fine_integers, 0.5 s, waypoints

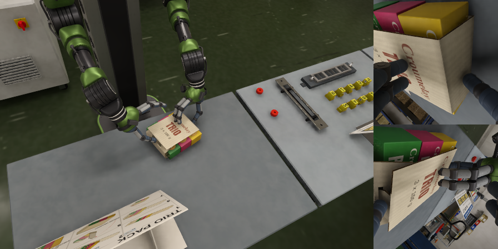R 512 -72 109, 15 84 -52, -50 52 70, 119, tips 0 -68 146, 12 68 147, -12 68 146. L 519 51 50, 42 -58 -70, 12 80 -59, 65, tips 0 42 145, 12 -41 146, -12 -40 146. Base. Camera 987 -288 857, -46 34 -82, 50 86 8
51202,-7240,10932,-5421,23942,12688,11930,0,-6832,14583,1151,6814,14680,-1152,6801,14627,51878,5106,4961,-297,25430,-8706,6476,0,4154,14548,1151,-4071,14629,-1152,-3992,14637,0,0,0

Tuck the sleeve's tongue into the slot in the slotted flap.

51212,-7133,11070,-5423,23922,12855,11878,0,-6832,14483,1152,6806,14687,-1152,6736,14679,51947,5093,3944,-423,25636,-8117,6297,0,4230,14546,1151,-3593,14733,-1152,-4023,14639,0,-7,0
